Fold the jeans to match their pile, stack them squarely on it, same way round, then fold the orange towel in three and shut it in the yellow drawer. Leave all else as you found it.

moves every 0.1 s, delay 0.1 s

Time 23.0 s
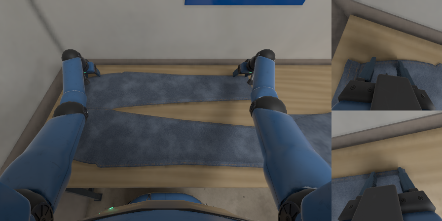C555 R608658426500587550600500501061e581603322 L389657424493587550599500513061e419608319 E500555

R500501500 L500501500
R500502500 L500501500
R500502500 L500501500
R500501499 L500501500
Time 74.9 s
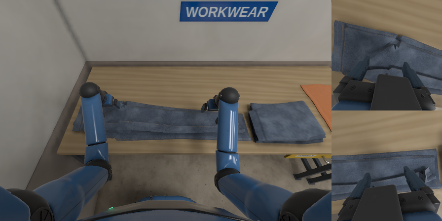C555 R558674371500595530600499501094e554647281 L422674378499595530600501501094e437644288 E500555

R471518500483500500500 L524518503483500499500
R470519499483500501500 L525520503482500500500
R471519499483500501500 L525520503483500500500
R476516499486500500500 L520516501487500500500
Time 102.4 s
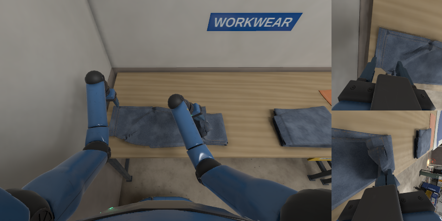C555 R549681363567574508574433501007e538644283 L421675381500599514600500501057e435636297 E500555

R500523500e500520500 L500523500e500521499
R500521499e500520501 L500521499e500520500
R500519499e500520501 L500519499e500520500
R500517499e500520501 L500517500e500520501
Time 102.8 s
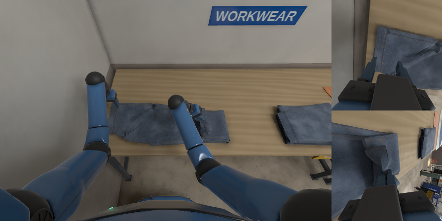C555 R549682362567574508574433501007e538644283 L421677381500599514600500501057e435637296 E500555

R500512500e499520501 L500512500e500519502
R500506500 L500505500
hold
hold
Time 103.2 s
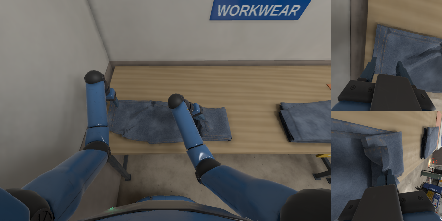C555 R549680362567574508574433501007e538645283 L421674381500599514600500501057e435638296 E500555

hold
hold
hold
hold
R497502500499501497500
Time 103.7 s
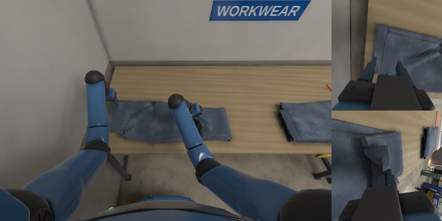C555 R549680362567574508574433501007e538645283 L421675381500599514600500501057e435638297 E500555

R494506500499501495500
R490510500499502493500
R487513501498502491500
R486514501497502490500
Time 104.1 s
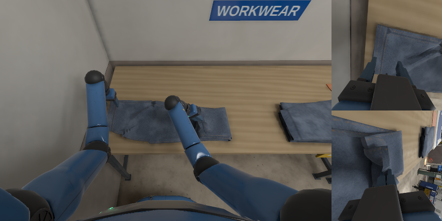C555 R546683362572570506570428500007e535644285 L421675381500599514600500501057e435638297 E500555

R486514501498502491500
R489512500499502493500
R493508499499502495500
R496504499
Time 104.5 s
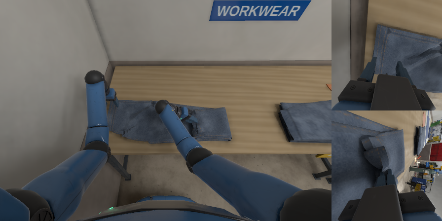C555 R541689363581559501559419500007e529638292 L421675381500599514600500501057e435638297 E500555

R499501500
R500500500500500500500
hold
hold
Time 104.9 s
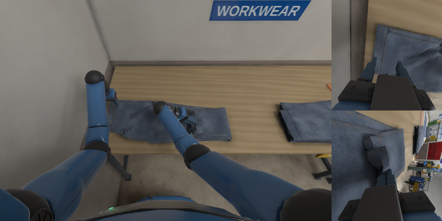C555 R539690363582557500557418500007e527636294 L421675381500599514600500501057e435638297 E500555

hold
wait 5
R498500500500500500530
R495499500
R492498500
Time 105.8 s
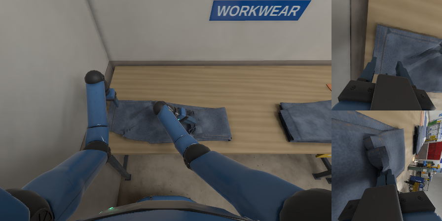C555 R539690363582557500557418500007e527636294 L421675381500599514600500501057e435638297 E500555

R491498499
R488497499
R485495500
R481490500
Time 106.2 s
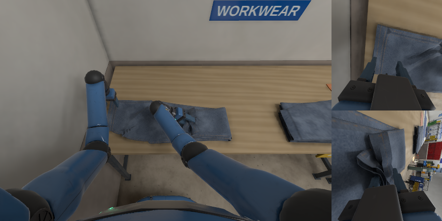C555 R533688363582557500557418500037e523633296 L421675381500599514600500501057e435638297 E500555

R479486500
R482482500
R488481500
R494488499
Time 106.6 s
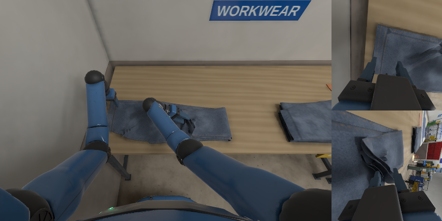C555 R526682363582557500557418500037e520631296 L421675381500599514600500501057e435638297 E500555

hold
hold
hold
hold
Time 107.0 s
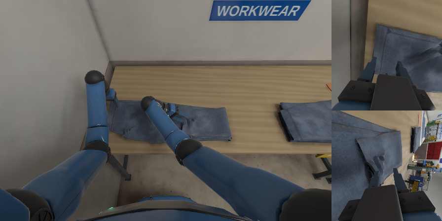C555 R525680363582557500557418500037e519631296 L421675381500599514600500501057e435638297 E500555

hold
hold
hold
hold
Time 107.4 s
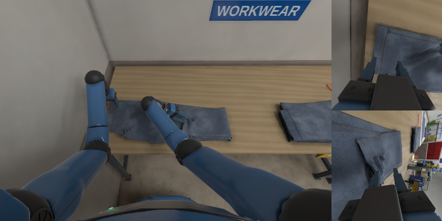C555 R525680363582557500557418500037e519631296 L421675381500599514600500501057e435638297 E500555

hold
R501498501501498502540 L500501500499500500500
R504496502502497504540 L499502501
R507495502504496506540 L498503502499500500500
R509493503505495508540 L498504502498500500500
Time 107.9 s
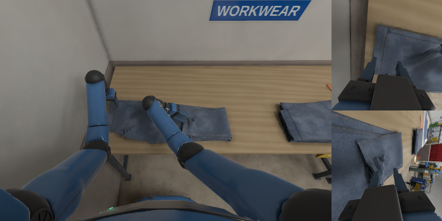C555 R526679363579561504561421500038e521633294 L421675381500599513600500501057e435637297 E500555

R511492503506494508540 L498504502497500500500
R513493503506494508500 L498504502
R514494502505494508500 L498503502498500501500
R514495502505494508500 L498504501497500501500
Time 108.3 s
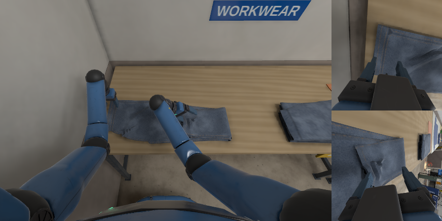C555 R531676365570570516571429500084e528641286 L420678382500600510600500501057e434635300 E500555

R515497501505495508500 L498503501498500500500
R517499501503497508500 L499502501
R519500500501499507500 L499502501499500499500
R520500500501500506500 L499503502
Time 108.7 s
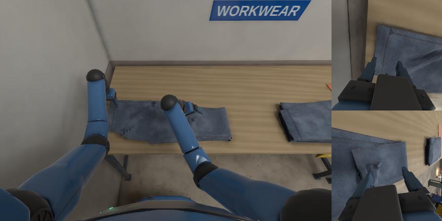C555 R539675365558578524580440501084e537647280 L419679383501600506600499501057e434634302 E500555

R521500500500500506500 L498503502
R523500499500500507500 L499503501499500499500
R525500498500500507500 L499502500
R526499498500500507500 L499502500
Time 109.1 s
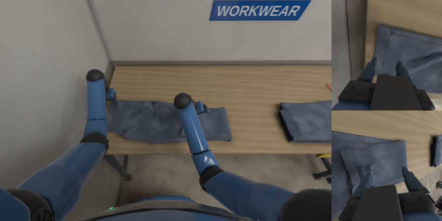C555 R549675365550583525586448501084e543648277 L419680384502600505600498501057e433632303 E500555

R527500498500500507500 L499502501
R528500499500500507500 L499502501499500499500
R529500499500500506500 L500502501
R531500498500500506500 L500503501
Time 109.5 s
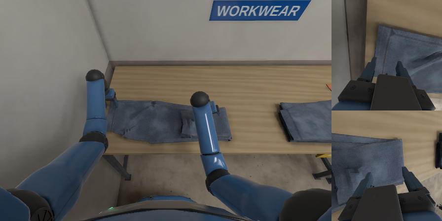C555 R560675365542588525590457501084e547649275 L418681384503600504600497501057e433632304 E500555

R533500497500501507500 L499503501499500499500
R535499497500501507500 L499502500
R536499498500500507500 L499501500
R536500498500500507500 L500502500
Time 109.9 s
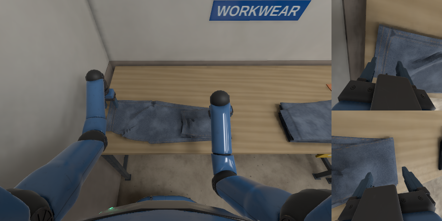C555 R577675364531592524595468501084e554650275 L418683384504600503600496501057e432631304 E500555

R538500497500500506500 L499502501499500499500
R540499497500500506500
R541499497500500507500 L499501501
R542500496500500507500 L500502500499500499500
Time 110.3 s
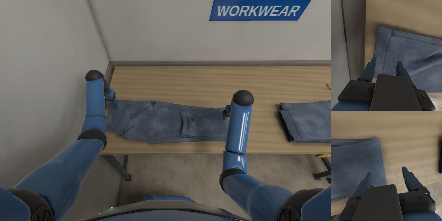C555 R592675363522594524597477501084e559649276 L418683385505600502600495501057e432630305 E500555

R544500496500500506500 L500501500
R545500496500500506500 L499501500
R546499496500500507500
R547499495500501507500 L500501500499500499500
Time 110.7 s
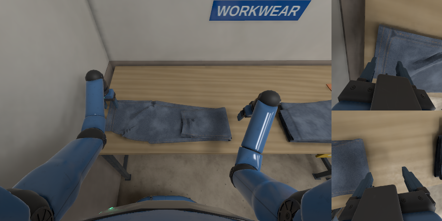C555 R612676361512596524599487501084e569646279 L417684385505600501600495501057e431629306 E500555

R549499495500501507500
R549499495500500506500 L500501500
R540499496501500505500 L500500500500500499500
R529499497501500503500
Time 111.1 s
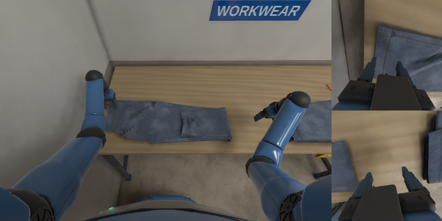C555 R633676359502597524600498501084e582640284 L417685385507600500600493501057e431629307 E500555

R515499498500500501500
R504499499
hold
hold
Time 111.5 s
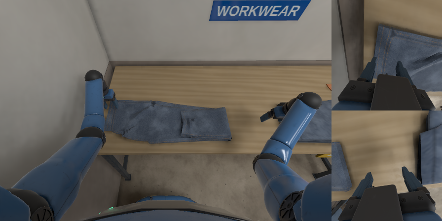C555 R638675359500597524600500501084e588637286 L417685385507600500600493501057e431629307 E500555

L497503500499500499500
L493507500499500497500
L490512500500500496500
L490516500500500495500
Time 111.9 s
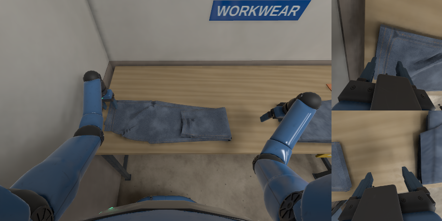C555 R638676359500597524600500501084e587637285 L415687385510599499599490501057e429627308 E500555

L493517500500500495500
L497517500500500496500
L499515499
R501500500 L500510500501500499500
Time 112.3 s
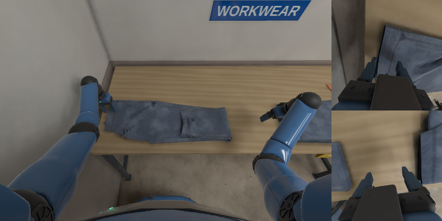C555 R638675359500597524600500501084e588637285 L413695385517599499599483501057e426624310 E500555

L500506500
hold
hold
hold
hold
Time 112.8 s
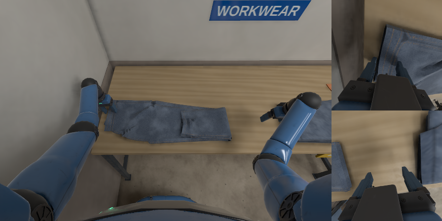C555 R638675359500597524600500501084e588637285 L413697385517599500599483501057e425624310 E500555

L501501500
L500503500
L500503500
L500502500
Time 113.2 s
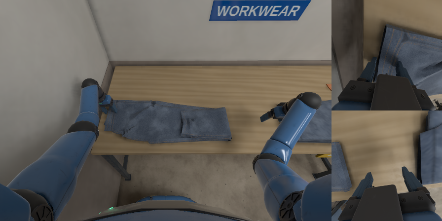C555 R638675359500597524600500501084e587637285 L413698385517599500599483501057e425623310 E500555

L500502499
hold
L500501499
L500502500
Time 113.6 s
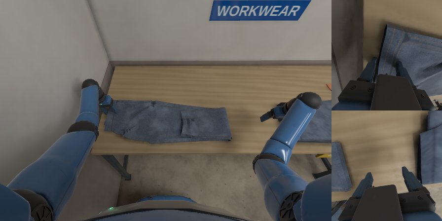C555 R638675359500597524600500501084e588637285 L413699385517599500599483501057e425623310 E500555

L500503500
L500503500
hold
hold
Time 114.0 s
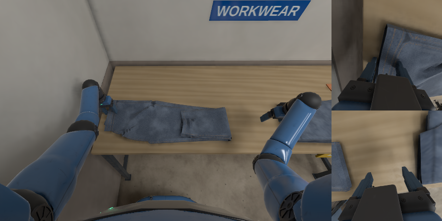C555 R638675359500597524600500501084e587637286 L413699385517599500599483501056e425623311 E500555

L500503500
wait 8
L501503500500500499496
L502503500
L504503500
L505503500
L506503500
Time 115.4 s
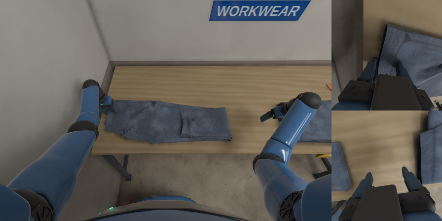C555 R638675359500597524600500501084e588637286 L413699385516599500599484501056e425623311 E500555

L504503500500500499496
hold
L502502500500500499496
hold
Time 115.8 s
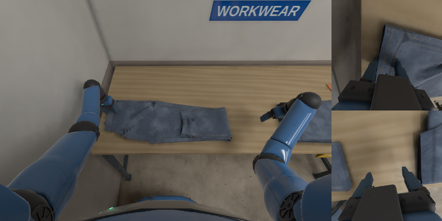C555 R638675359500597524600500501084e587637286 L414700385516599500599484502045e426624311 E500555

L501502500500501499496
hold
L501502500500500500497
hold
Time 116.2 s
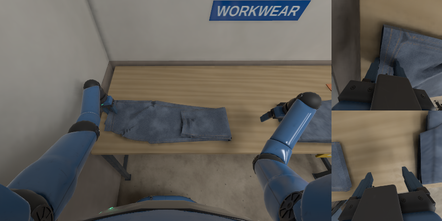C555 R638675359500597524600500501084e587637286 L414700385517599500599483501042e426624311 E500555

hold
L502502500500500499496
L503502500
L504502500500500500496
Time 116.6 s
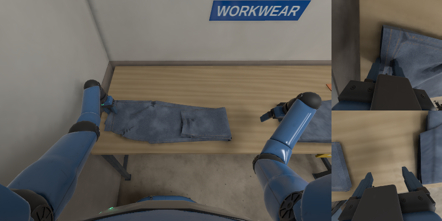C555 R638675359500597524600500501084e587637286 L414700385517599500599483501036e426624310 E500555

L505502500
L504502499499500500496
hold
L501502500500500500496
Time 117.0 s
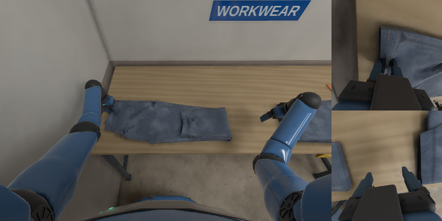C555 R638675359500597524600500501084e587637286 L416700385517599500599483502029e426624310 E500555

hold
L500502499500500500497
hold
L499503500
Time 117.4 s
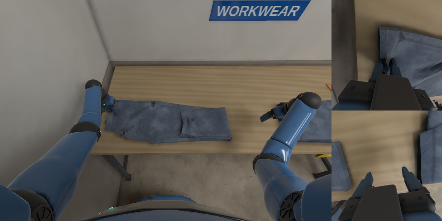C555 R638675359500597524600500501084e587637286 L416700385517598500598483501024e427624310 E500555

hold
hold
hold
L500503500500500501496
L501503499
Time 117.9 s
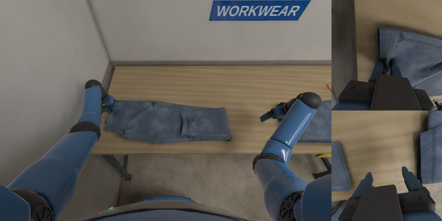C555 R638675359500597524600500501084e587637286 L416700385518598500598482501024e426624310 E500555

L503503499
L504503500
L503503499499500500496
hold
